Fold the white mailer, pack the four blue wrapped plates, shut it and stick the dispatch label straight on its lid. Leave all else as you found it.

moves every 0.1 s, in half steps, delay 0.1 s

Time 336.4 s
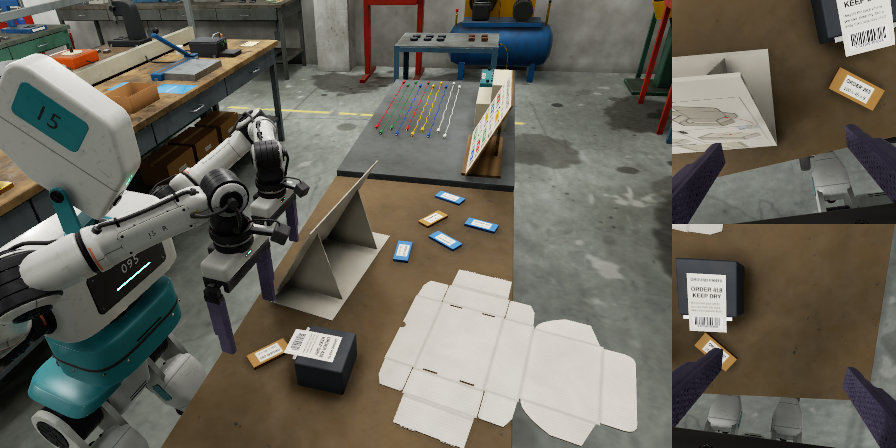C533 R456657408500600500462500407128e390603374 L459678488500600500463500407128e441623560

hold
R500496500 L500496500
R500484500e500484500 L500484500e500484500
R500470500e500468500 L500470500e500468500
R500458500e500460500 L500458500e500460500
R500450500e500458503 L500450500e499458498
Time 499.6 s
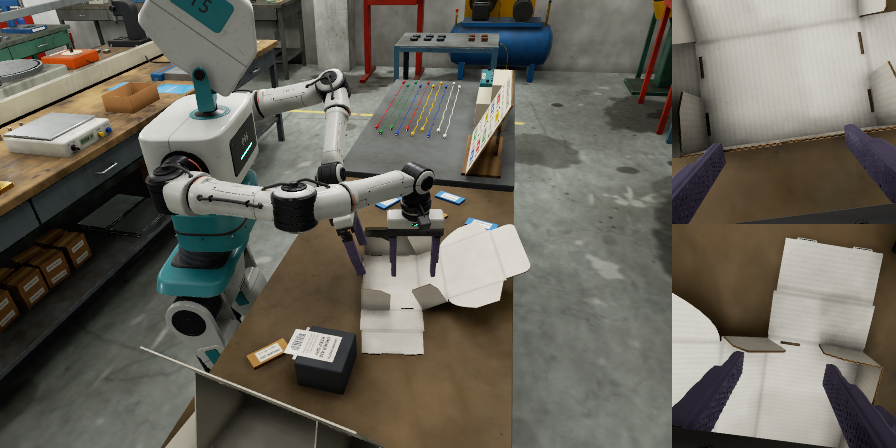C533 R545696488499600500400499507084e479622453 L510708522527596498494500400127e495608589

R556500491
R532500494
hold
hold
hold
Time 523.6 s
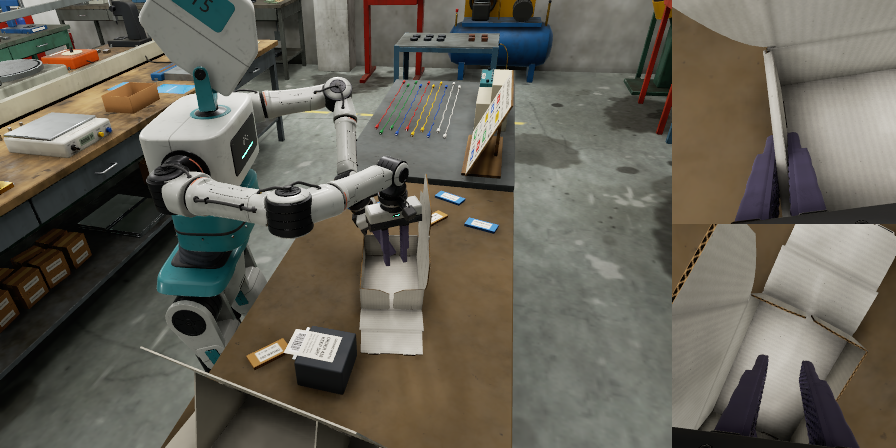C533 R531695503506600507404508472020e476621445 L533723548547588496492500400009e496620612

R515500551506464492500
R513502549506464492500
R513502552506464492500
R512502551506464492500
R512504551508464493500
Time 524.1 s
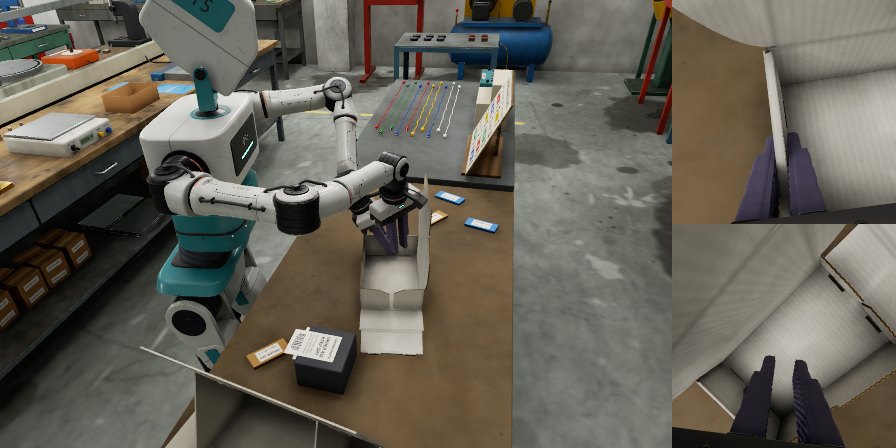C533 R535695517509598517421517441020e479624451 L533723548547588496492500400009e496620612

R510506552508466493500
R510508552506466492500
R509508550506464492500
R509508550508464491500
R509508550508464491500
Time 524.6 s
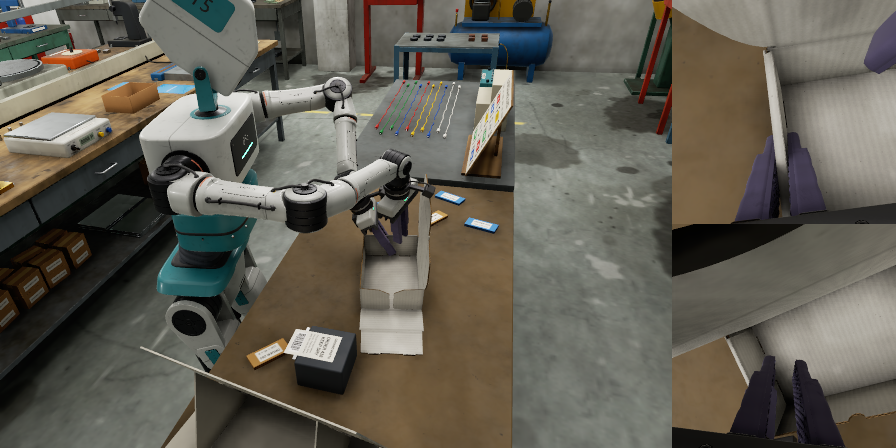C533 R537697531508596526447526419020e481628459 L533723548547588496492500400009e496620612

R507510552506464492500
R507508552506464492500
R506508550506464492500
R508508549506466492500
R508512546506468492500
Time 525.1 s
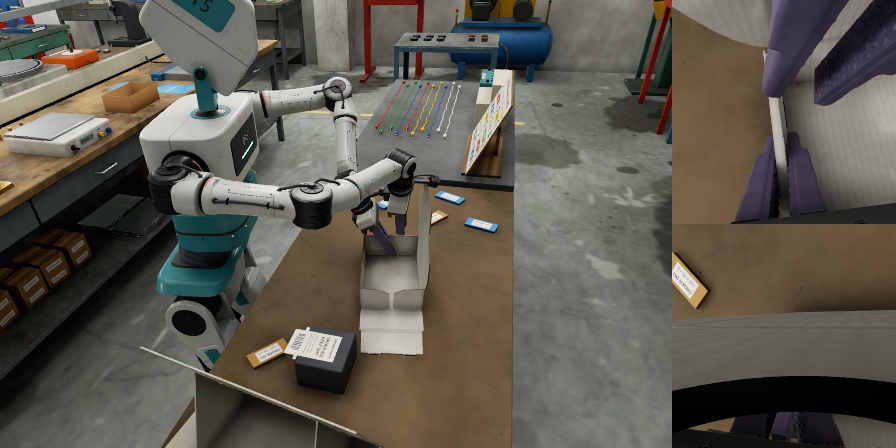C533 R539699546505594535480535408020e483632470 L533723548547588496492500400009e496620612

R505522530505480496500
R502534509
R500536500 L501506502
R500534500 L501510502
R501532502 L501514502
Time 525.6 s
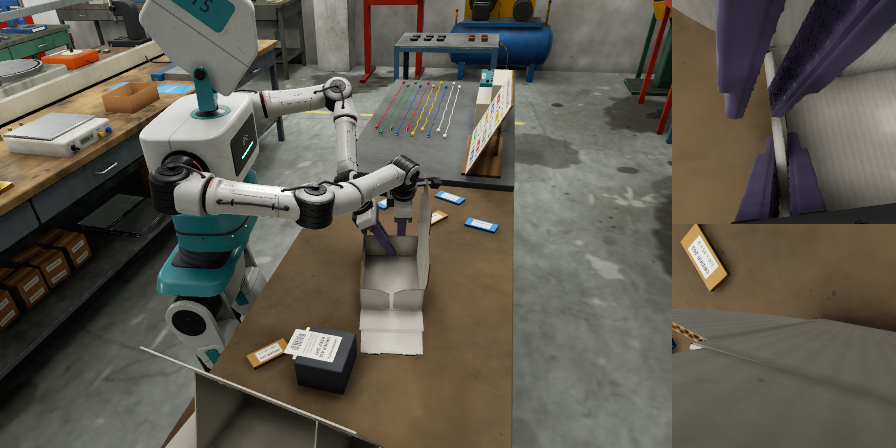C533 R540706551503593538492538408020e483637474 L533723548547588496492500400009e496620612

R502540499 L501516502500500500495
R502540499 L501516502500500503495
R502540499 L501516502500500503495
hold
hold
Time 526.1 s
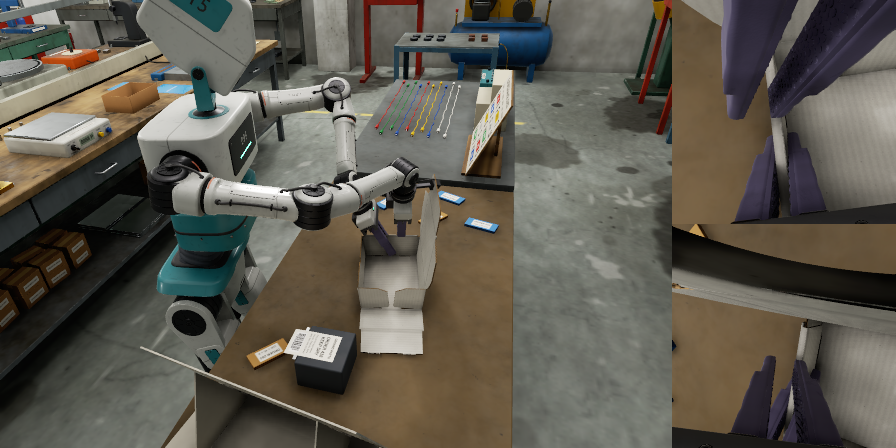C533 R540706551503592538492538408019e483637475 L533723548548588496492499400008e496621612

hold
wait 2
R502528499 L501512502
R502516499 L501510502
R502502499 L501506502
R502490499500500500500 L501504502
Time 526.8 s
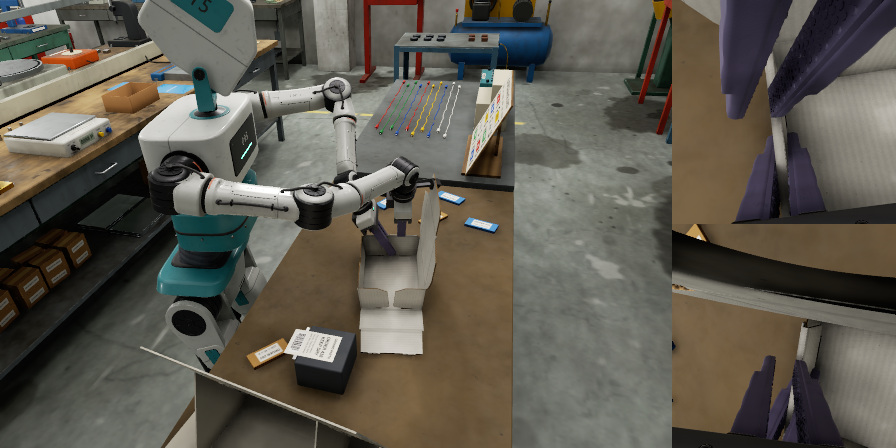C533 R540706551503593537492537408020e483637475 L533723548548588496492499400008e496621612

R500488500 L501504502501500502500
hold
hold
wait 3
R500500500
R498498501
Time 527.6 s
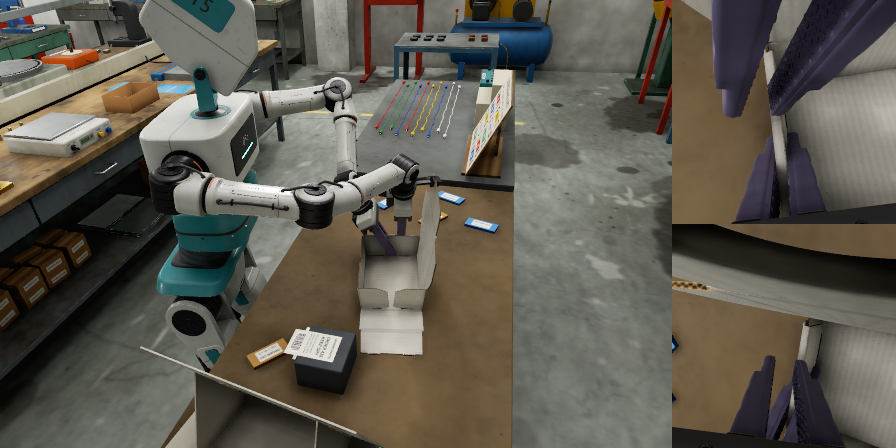C533 R540704551503593538492538408020e483636474 L533723548548588496492500400008e496620612

hold
R498500501
hold
hold
R502514499
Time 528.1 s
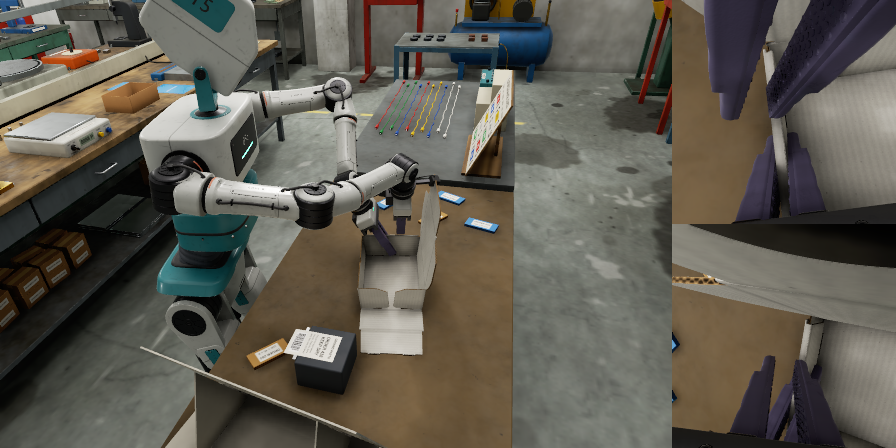C533 R539704551503593538492538408020e483635474 L533723548548588496492500400008e496620612

R502528499
R500534500
R500538500
R500542500
R499542498 L498504501501500502510
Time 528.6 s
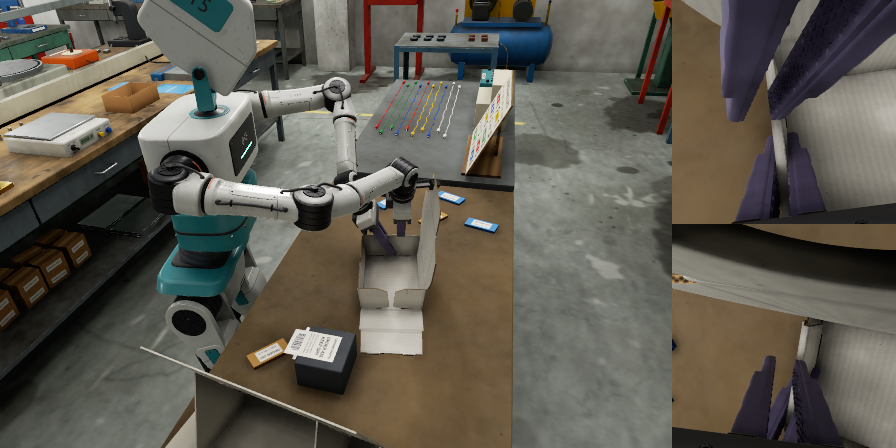C533 R539706551503592538492539408019e483637474 L533723548548588496492500400008e496621612

R499544498 L500502500504500502509
L501502502507500502500
L504502502508500501500
L508500501508500501500
L507500502
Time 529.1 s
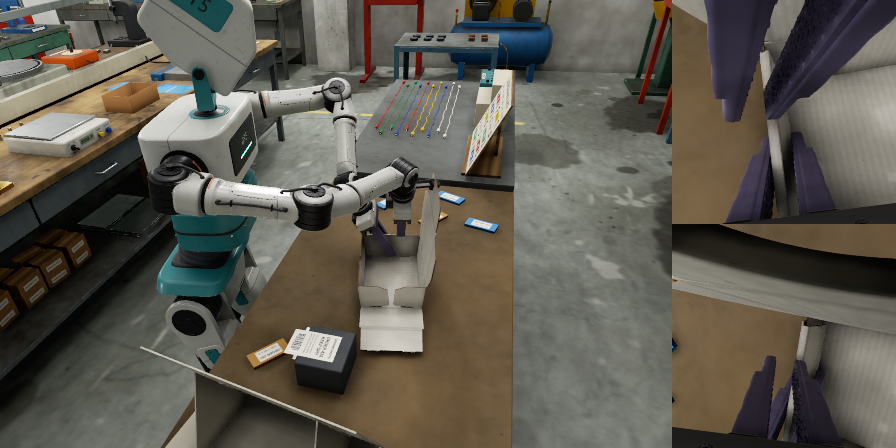C533 R539706552503592539492539408018e483637474 L533723548548588500492504400017e497620609

L504500502503500500500
L504502502
R499542496
L504504502
hold
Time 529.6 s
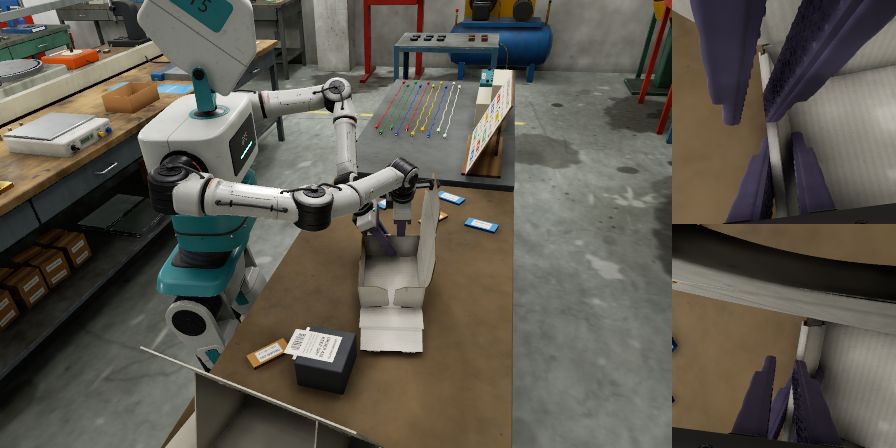C533 R539706552503592539493539408018e483637474 L534723548548588501492505400017e497620609

hold
hold
L505504503
hold
L504502505
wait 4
L504504505
hold
L505504506
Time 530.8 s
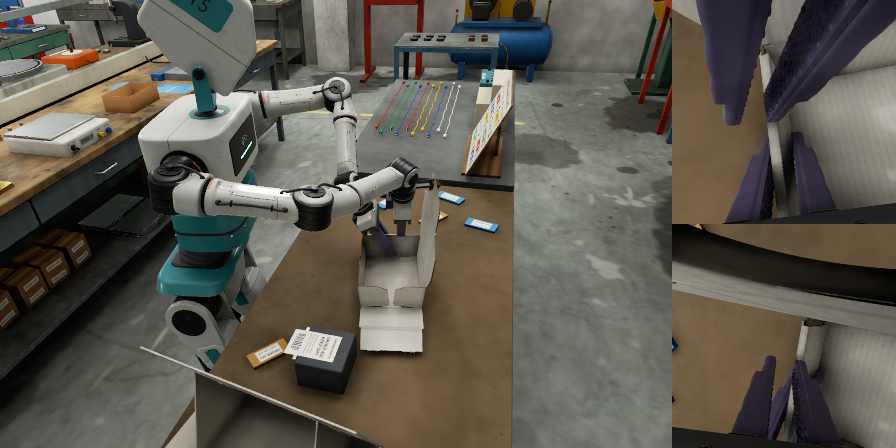C533 R539706552503592539493539408018e483637474 L534723548548588500492505400018e497620609

hold
hold
hold
R499534496
R499524496
R499516498 L504502507
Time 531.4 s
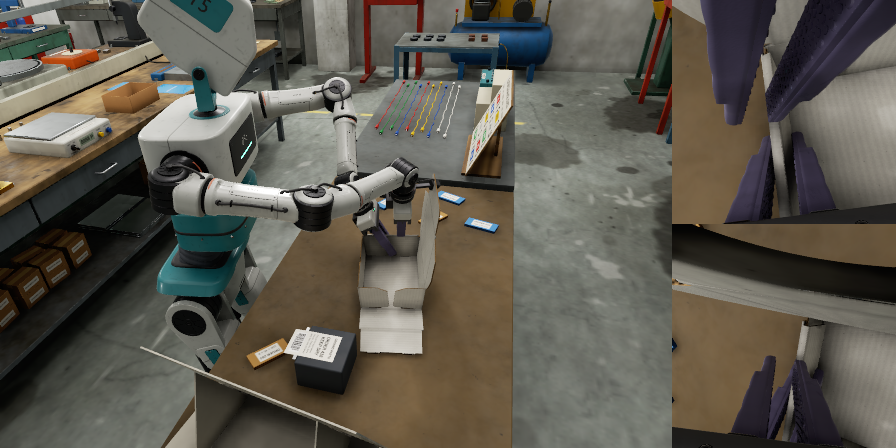C533 R539706551503592538492538408019e483637474 L534723548548588500491505400018e497620610

R500510500
hold
hold
R499522498
R499530498
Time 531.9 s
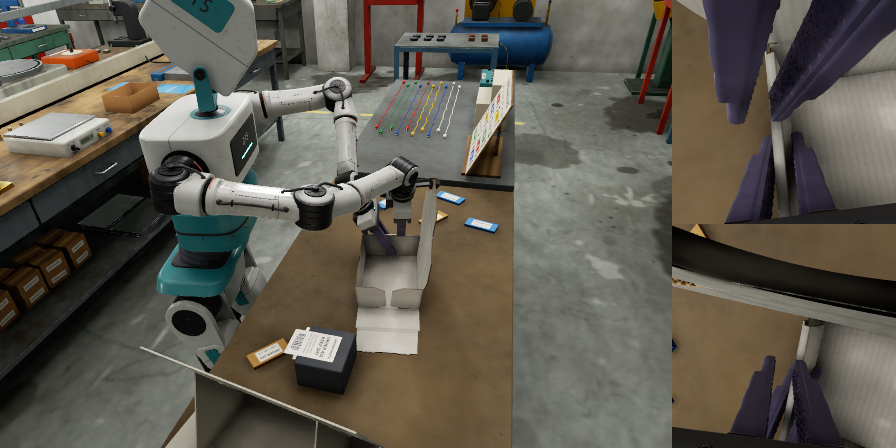C533 R540706552504592538492538408019e483637474 L534723549548588500492505400017e497620610

R497538497
R497542497
R499544496
hold
hold
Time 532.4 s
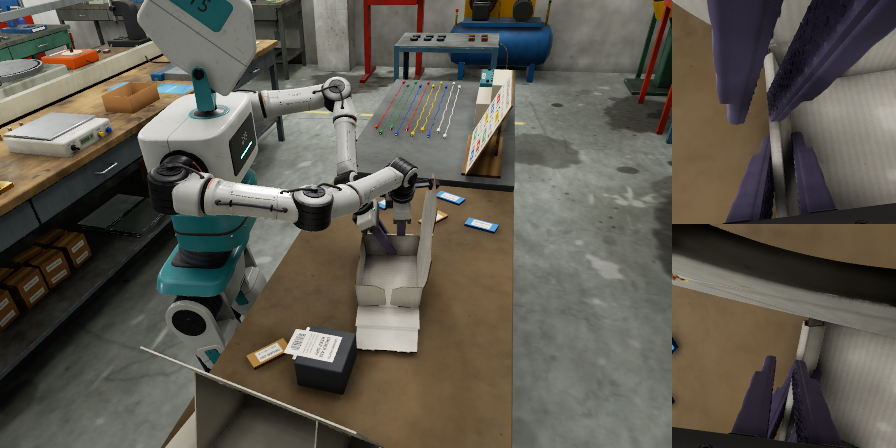C533 R540706552504592539493539408018e483637474 L534723549548588501492505400017e497620610

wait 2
L504504502
hold
R498542494 L505506503
hold
L505506503
hold
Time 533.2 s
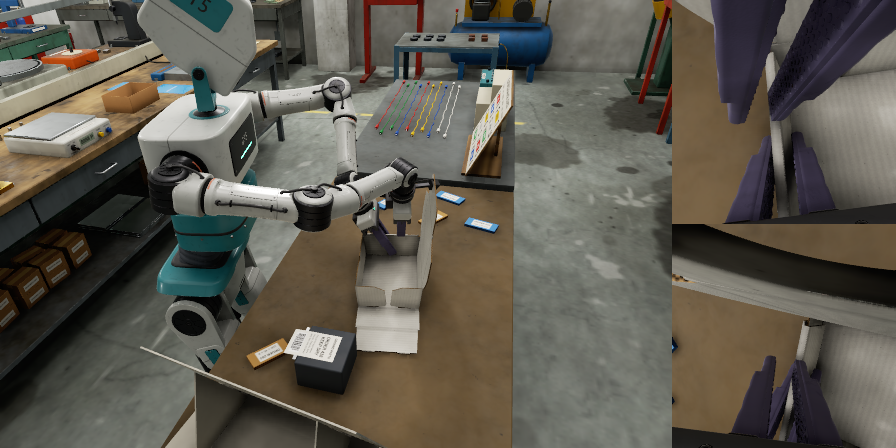C533 R540706552504592539493539408018e483637474 L534723549548588500492505400017e497620610

hold
R499532498 L505504503504500502500
R500520503 L507504502508500501497
R500506503
R498494501
R498492504 L503502503500500500497
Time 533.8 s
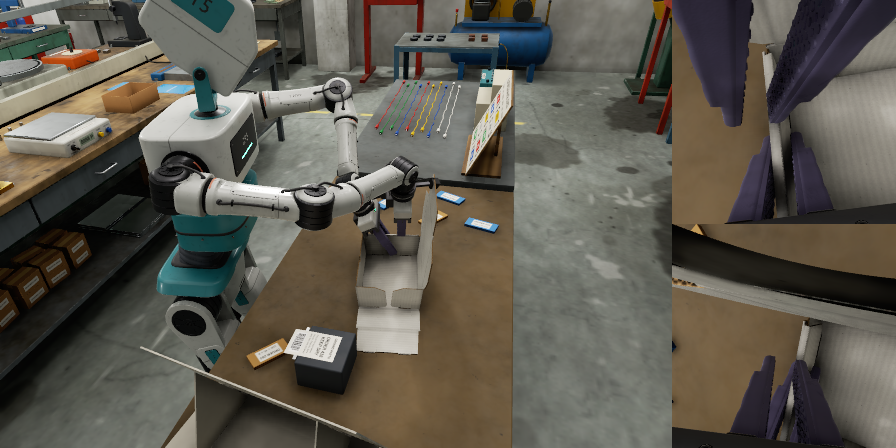C533 R540705552503593537492537408020e483636475 L534723550548588503491508401015e497620608

L501502502
L500502500503500500497
L500502500
hold
hold
R500514500
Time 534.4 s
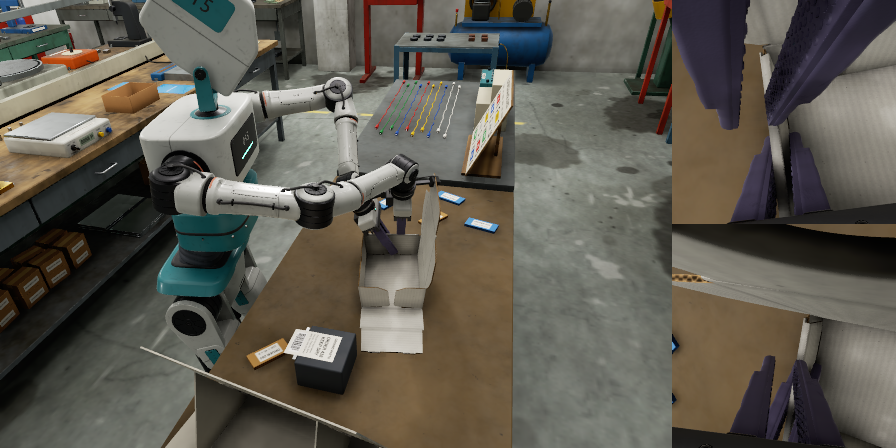C533 R539705552503593538492538408020e483636475 L535723550548588502491507401012e497619609

R500528500
R500532500
R500538497 L501504502
R500540497
R500540497 L501506502
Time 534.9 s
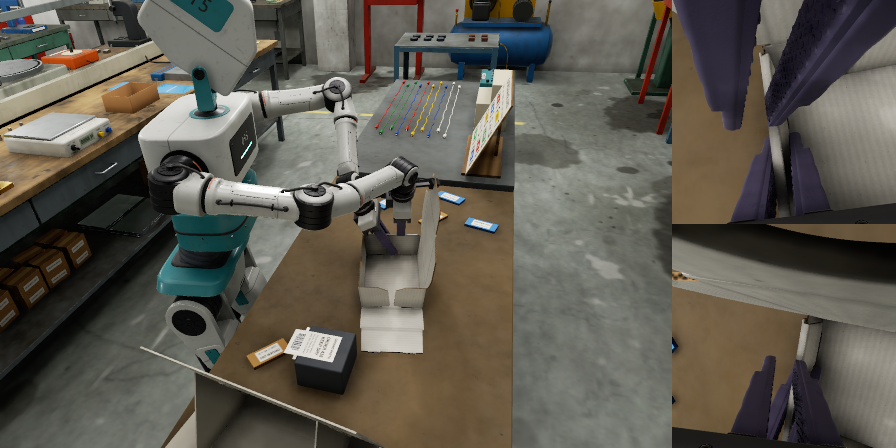C533 R539706552503592538492539408019e483637475 L534723550548588502491507401013e497620609

hold
R500542497
hold
hold
hold
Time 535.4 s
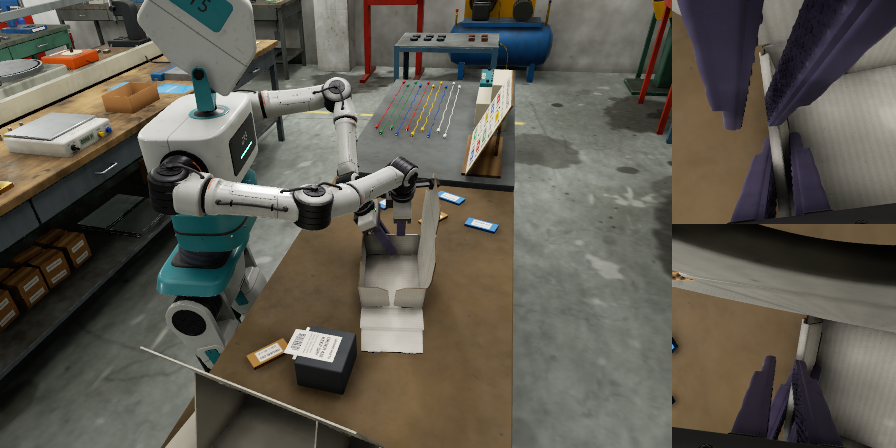C533 R539706552503592538492539408019e483637475 L534723550548588502491507401013e497620609

R500530497 L501506502503498500494
R502518499 L501506502503498500494
R502502499 L501506502504498499494
R500492500 L501506502504500499510
R500490500 L498506501500500500500
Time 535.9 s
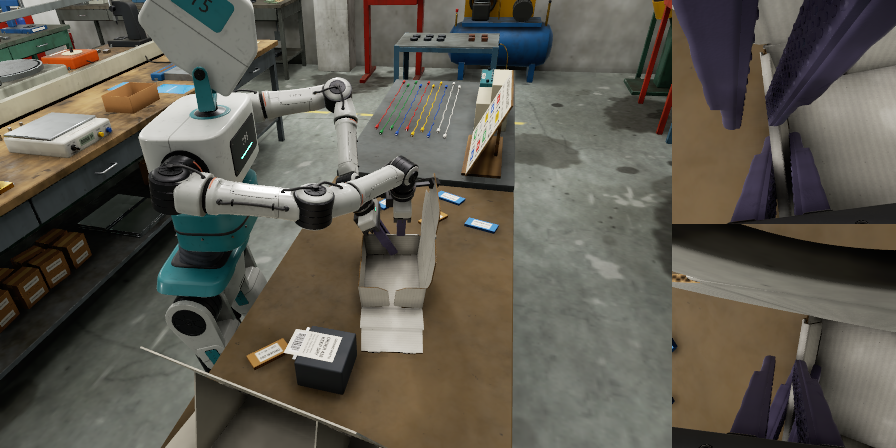C533 R539706552503593537492537408020e483636475 L534723549548588502491507401012e497620609

L497504503498498501500
L496504501497498503503
L494504500496500501500
L497500500497502500500
hold
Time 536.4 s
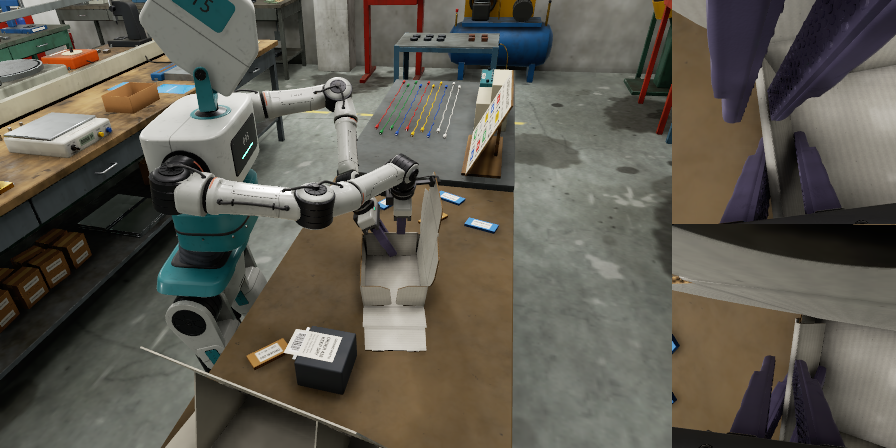C533 R539704552503593538492538408020e483636475 L534724549547588496492500400023e496620613

hold
L502500499500500500496
hold
hold
hold
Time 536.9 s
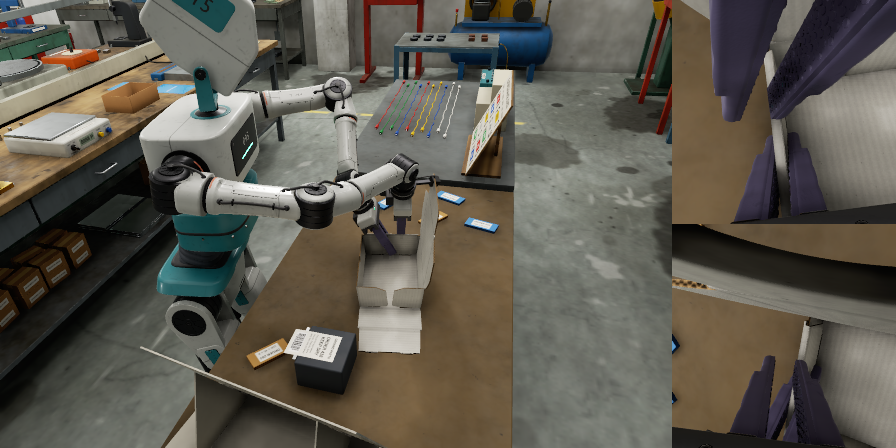C533 R539704552503593538492538408020e483636475 L534724549547588495491500400009e496620613

hold
hold
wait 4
L497498500
L496498498
hold
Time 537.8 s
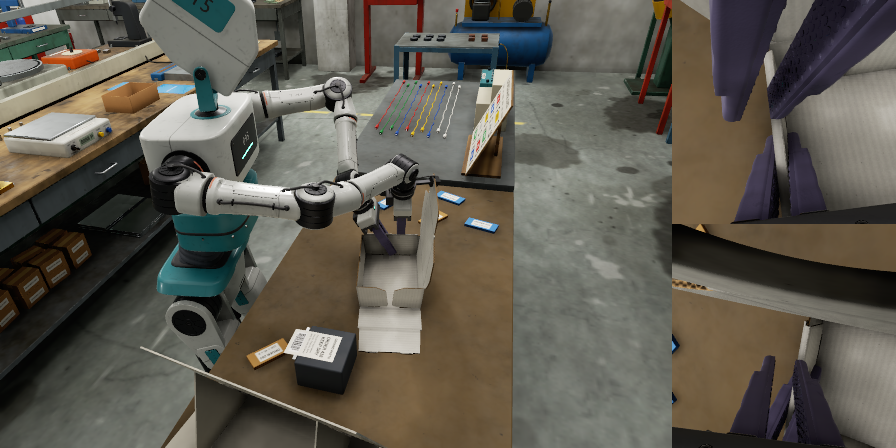C533 R539704552503593538492538408020e483636475 L533723549547588496491500400009e496620613

hold
R500502500
R500514500
R500528497
R499534496 L500498500
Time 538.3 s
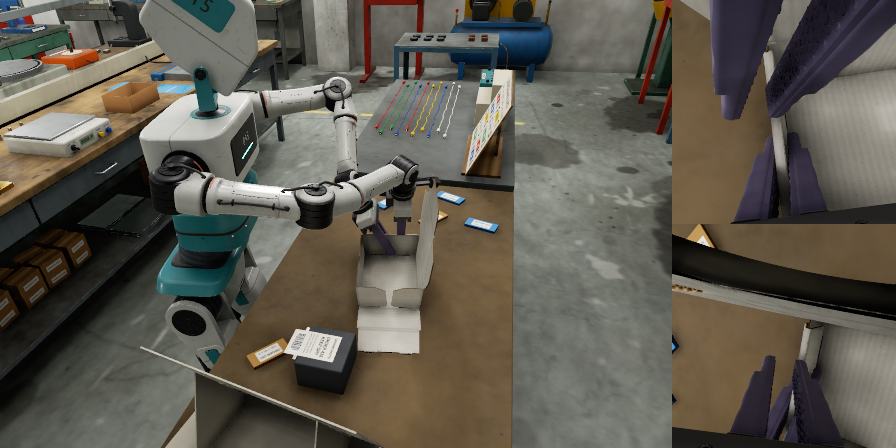C533 R539705552503592538492538408019e483637475 L533723549547588496491500400009e496620613

R500542494
R500542494
R500542494
R500542494
hold
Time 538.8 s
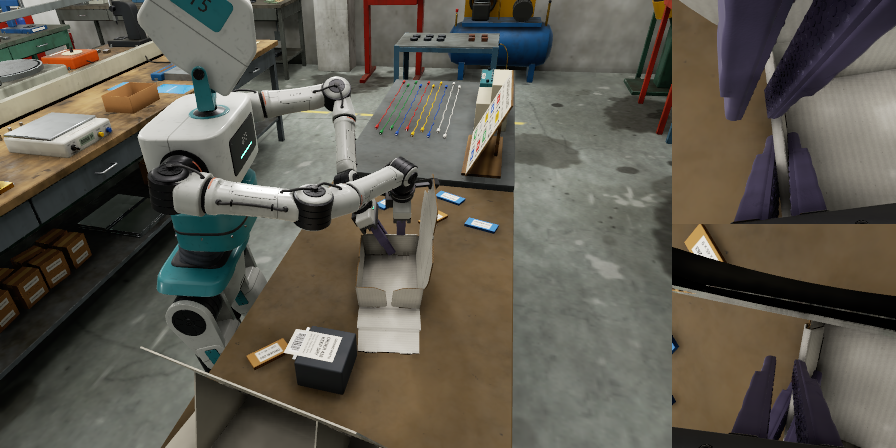C533 R539706553504592539493539408018e483637475 L533723549547588495491500400009e496620613

R499544493
hold
R501546492
hold
hold
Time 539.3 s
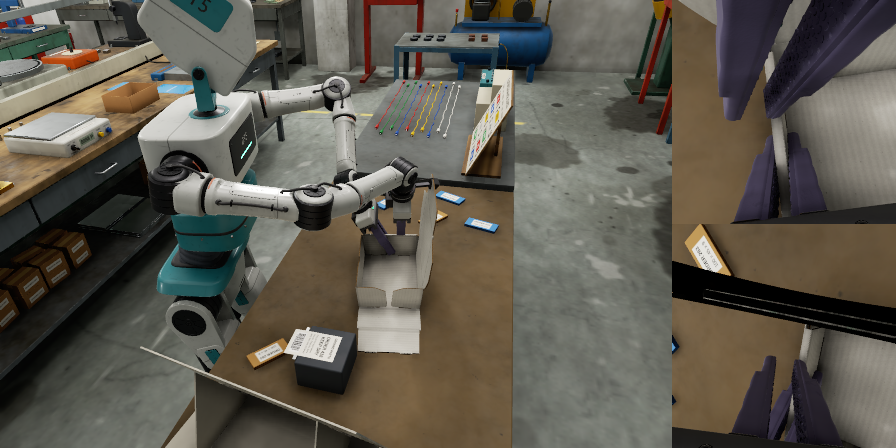C533 R539706553504592539493539408018e483638475 L533723549547588496491500400009e496620613

hold
hold
hold
hold
hold
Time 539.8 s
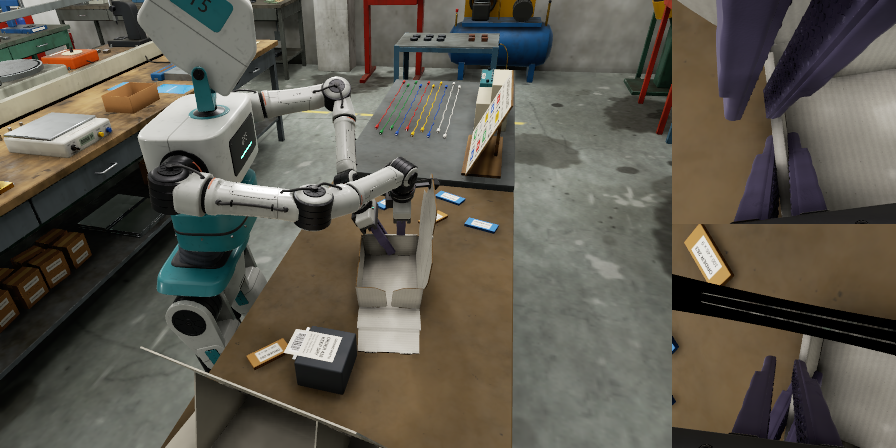C533 R539706553504592539493539408018e483638475 L533723549547588496491500400009e496620613

hold
hold
R501522492
R501506492
R501504492
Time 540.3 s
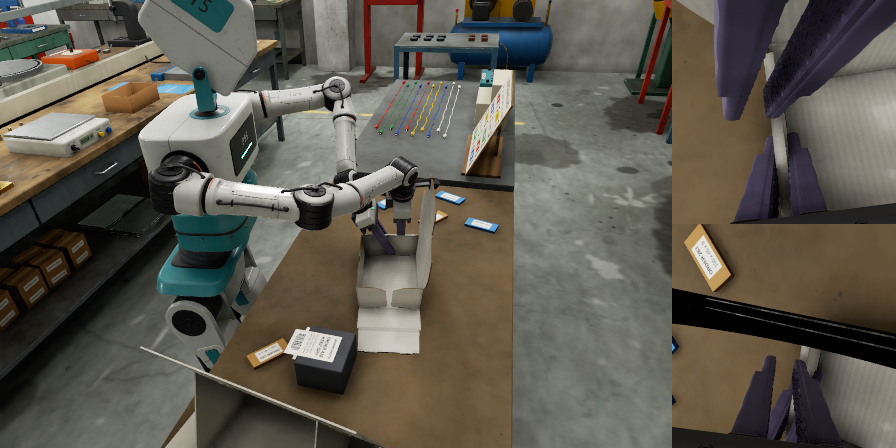C533 R539706553503592538492538408019e483637475 L533723549547588496491500400009e496620613

R499508490
R501520492
R499532493
R499534493
R501536492 L503502500500498500506
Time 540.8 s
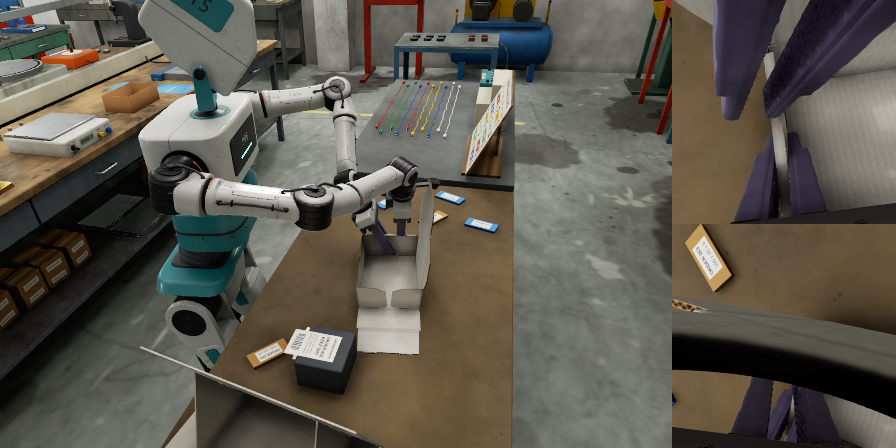C533 R539706552504592539493539408018e483637475 L533723549547588496491500400009e496620613

R501538492
R499540493
R499542493
L503502500
R499528493
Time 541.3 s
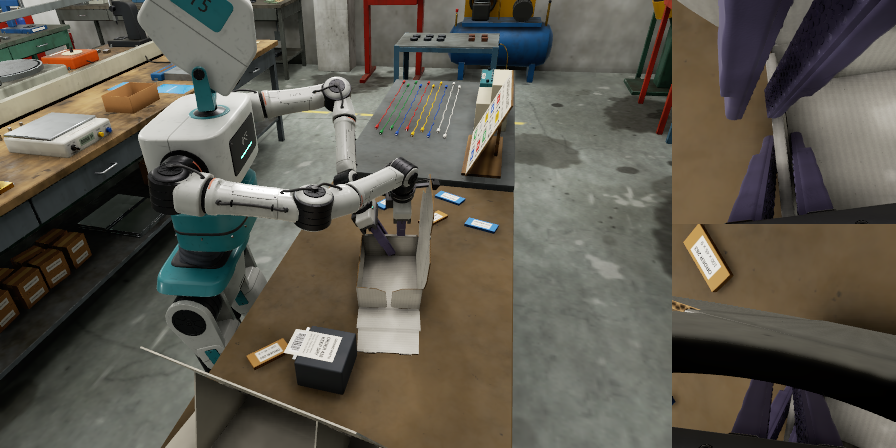C533 R539706552504592539493539408018e483638475 L533723549548588496492500400015e496620613

R500514494
R499500496
R499488496
R500488497
hold
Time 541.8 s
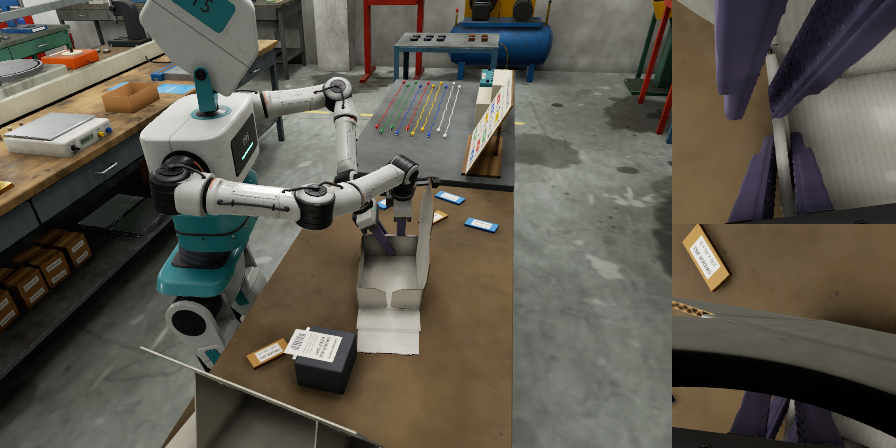C533 R539704552503593538492538408020e483636474 L533723549547588496492500400015e496620613

hold
hold
R499486498 L500500500500500500492
R496474493500502500480 L499498498
R490472464496502501500e500474466 L497496497
R484478435493500501500 L497498500
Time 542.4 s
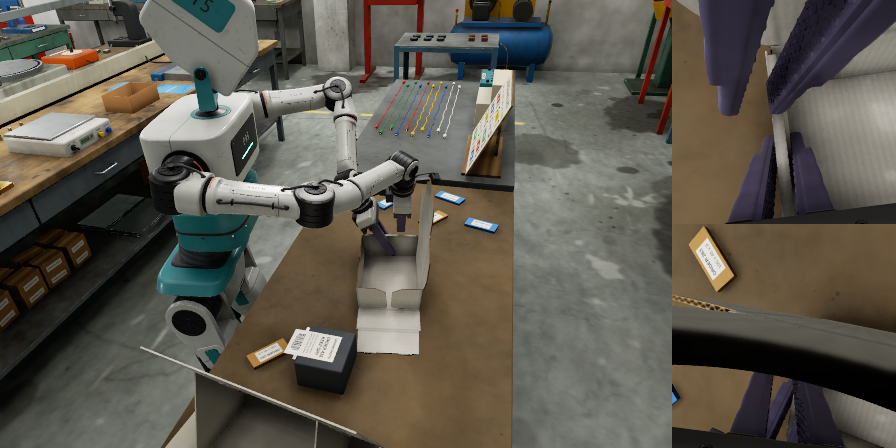C533 R539700550503593537492537408020e483633471 L533723549547588496492500400009e496620613

R480482422493500501500 L492498509500502500500
R479486420491500502500 L487500522
R477488422491500502500 L480500538500502500500
R476494423491500502500 L474500546e489506552
R476498423491500502500 L477500541e488518553
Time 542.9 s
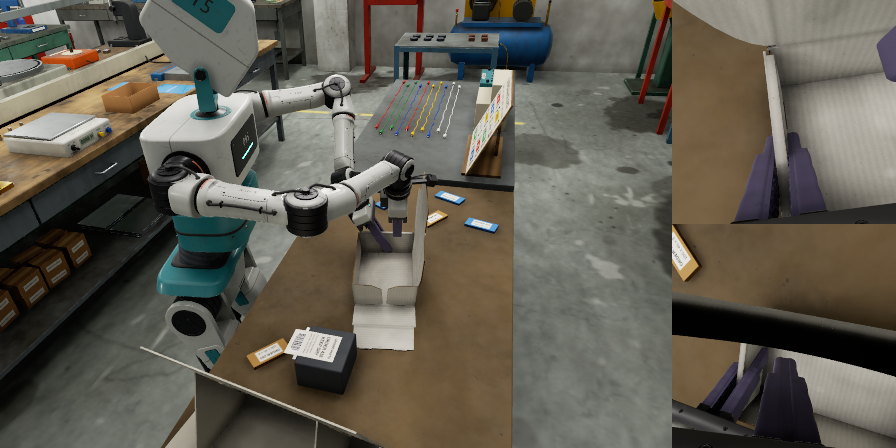C533 R533696529503595530491530405000e479628452 L529722555547588495490500400009e494620621

R475502422490500503500 L485502529500502500540e488516542
R473506420490500503500 L493502514500502500540
R472508421491500502500 L498500504500500500540
R473506423491500502500 L500498500500500500540
R473508423491500502500 L499500498500500500540
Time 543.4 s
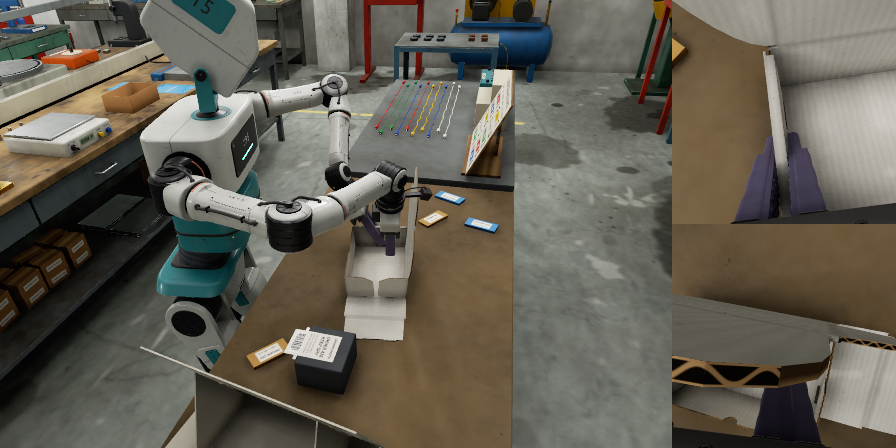C533 R526697507502598522490522403000e471627437 L526722560547588495489500401021e493622627

R473508423491500502500 L498502501500500500540
R473508423491500502500e466490458 L500502500500500500540
R476512423491500502500 L500502500500500500540
R476516423490500501500 L500500500500500500540
R476526426490500501500 L500500500500500500540
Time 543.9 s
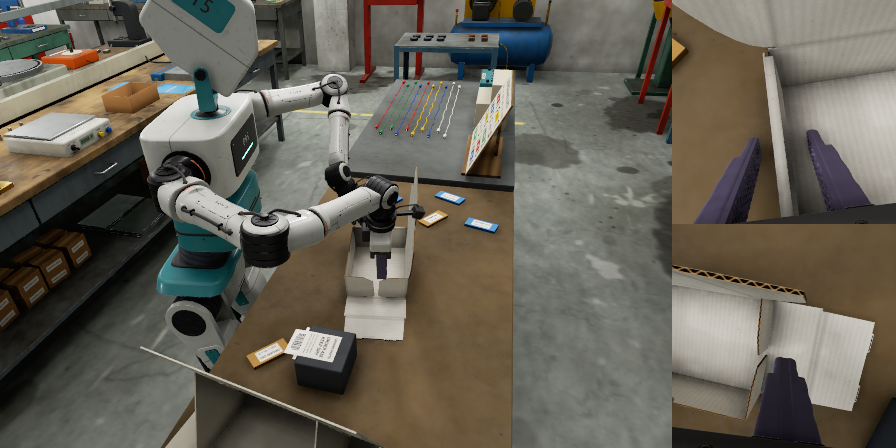C533 R520700485501599514490514401000e461626425 L526723560547588495489500401053e493622626

R479532426491500502500 L500500497500500503540
R483540431491500502500 L500502487502500514540
R486548435490500501500 L500504476504500526539
R489556441490500501500 L501502470505500530500
R493558446491502502500 L501500467505500530500
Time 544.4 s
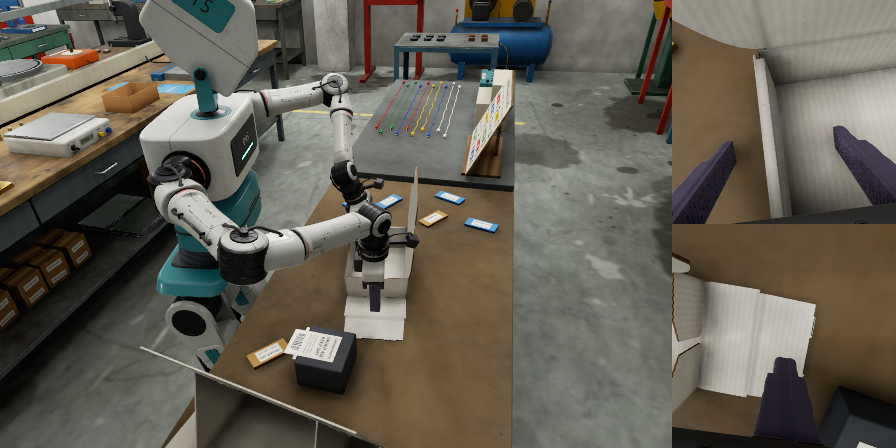C533 R515710466501600505490505401000e454630419 L526723556535594496489500401125e494620621

R495548457493502501500 L500500469503500531500
R498534473494500500500 L497502469503498531500
R498518486 L498502470503498531500
L498504470505500530500
L497522481503502519500
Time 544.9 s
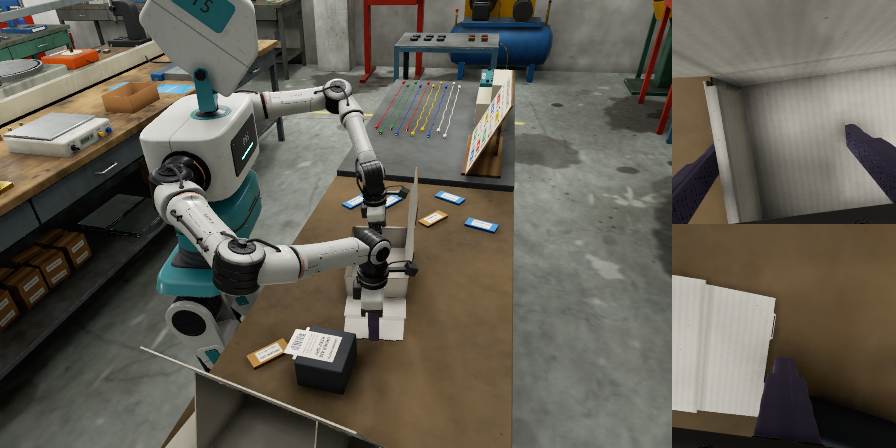C533 R514720457500600500489500401000e453632418 L526723548506600500490500400128e497624609

L498538494
L500528503
L500522503
hold
hold
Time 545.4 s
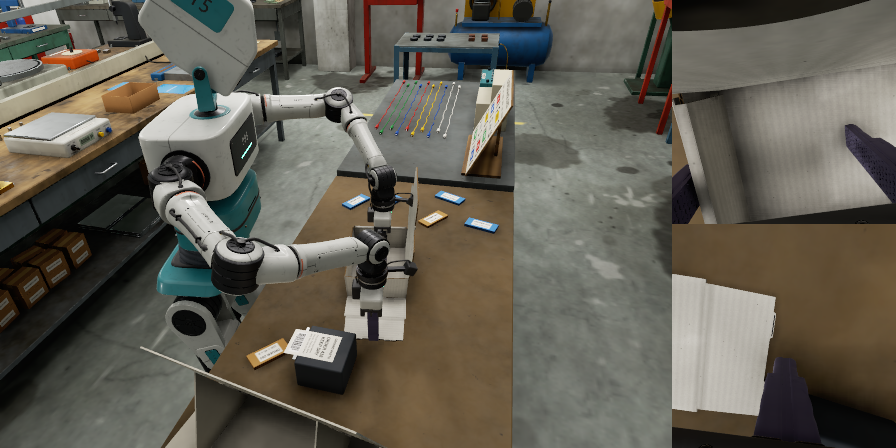C533 R514720457500600500489500401000e453632418 L526726546500600498489498401127e497627609

hold
hold
L500520503
R504502499
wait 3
R496520501
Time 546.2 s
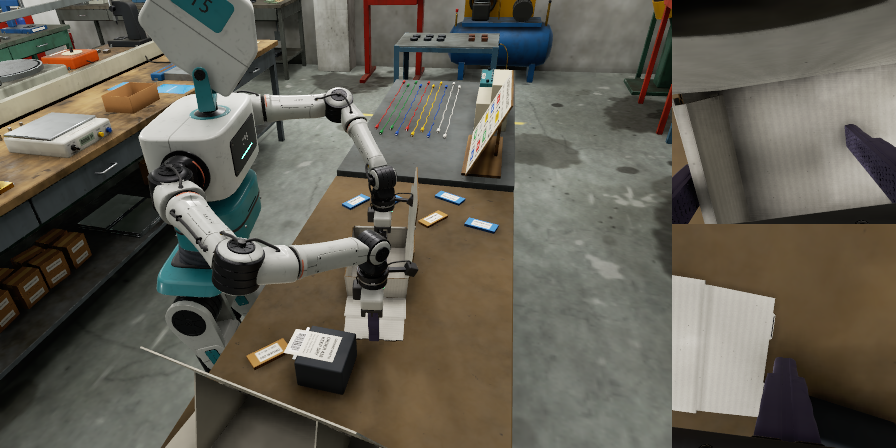C533 R514720457500600500489500401000e453632418 L526726546500600498489498401127e497627608

R491536502500502500500
R495534504
R502522506
R503512513
R503500516501500502500e511492506
